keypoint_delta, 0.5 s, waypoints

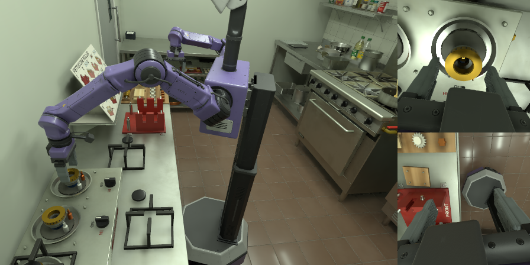R -100 524 1445, 0 100 0, 95 0 32, 94. L -408 634 655, 0 100 0, -11 0 99, 76. Base. Camera 771, 5 55 83, 100 -9 0

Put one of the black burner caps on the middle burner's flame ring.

R501500500 L559482530470500487531500516 B500500500
